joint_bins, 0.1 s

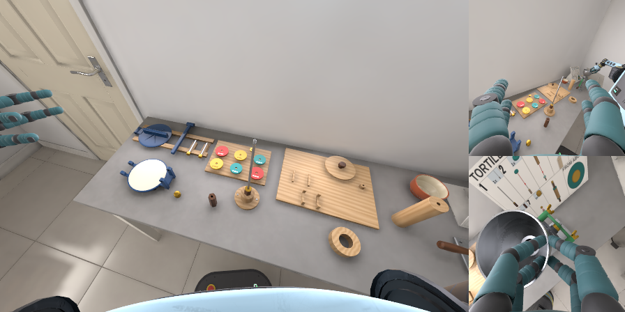R joints 80 129 -84 61 -71 65 -97, 91 -831 1084, 34 -33 -88, -86 -49 -16, 0, tips 19 -7 131, 19 8 130, -19 7 130, -19 -8 131. L joints 3 50 37 100 -47 91 -128, 411 346 1232, 34 -94 -7, -90 -34 26, 112, tips 19 66 131, 19 -66 131, -19 -66 131, -19 66 131. Torso joints 751. Base. Camera 125 -6 1443, 61 -4 -79, -7 -100 0

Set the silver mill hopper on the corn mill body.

128 128 128 128 128 128 128 13 128 126 128 128 130 128 128 130 128 128 126 128 128 128 128 128 128 128 128 255 128 128 128 128 128 128 128 128 128 128 128 128 128 128 128 128
